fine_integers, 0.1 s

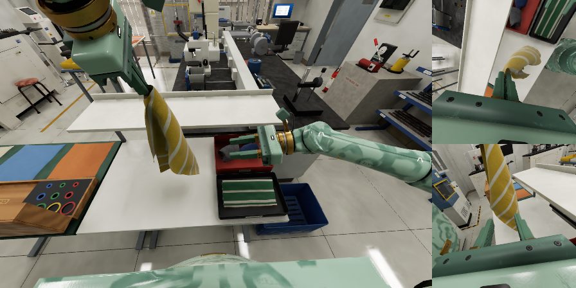R 383 -71 363, 11 96 -26, 99 -12 -1, 44. L 408 136 544, 42 -4 -90, -90 -11 -42, 3. Base. Head -3 48. Camera 112 -4 686, 67 -3 -74, -5 -100 0
38332,-7138,36316,-15019,-13171,-11392,4447,40833,13624,54431,-21047,18948,-5049,295,0,0,0,-513,8362

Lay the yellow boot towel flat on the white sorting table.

38316,-6328,36394,-14985,-13201,-11358,4447,40971,13734,54376,-21762,17892,-4801,616,1,-2,1,-537,8376
